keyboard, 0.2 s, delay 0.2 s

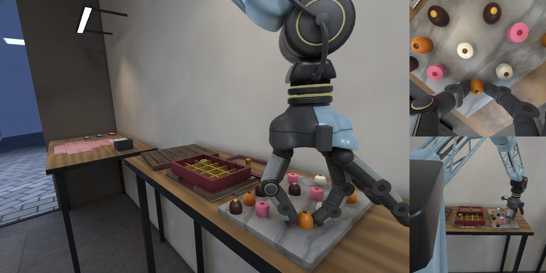R 156 193 307, 0 100 0, 99 0 -15, 21, tips 0 -24 176, 30 124 158, 0 20 178, -30 124 157. Camera 232, -1 18 98, 100 6 0

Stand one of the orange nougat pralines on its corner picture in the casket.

> a1 r16 w2 x16 index 0 -4 3 ring 0 -5 4
